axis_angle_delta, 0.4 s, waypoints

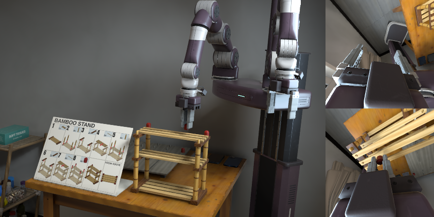R 377 14 313, 0 -2 -100, 43 -90 2, 20. L 194 355 426, 1 1 -100, 1 -100 -1, 94. Base. Camera 1201 1410 695, -44 -87 -19, -89 44 5

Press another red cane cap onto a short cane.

right position: 0.4 9.1 -0.7; rotation: 0.07 0.02 1.00 14.9; gripper: 0.1
left position: 0.0 0.0 0.0; rotation: -0.96 -0.27 0.03 0.1
base: 0.0 0.0 0.0
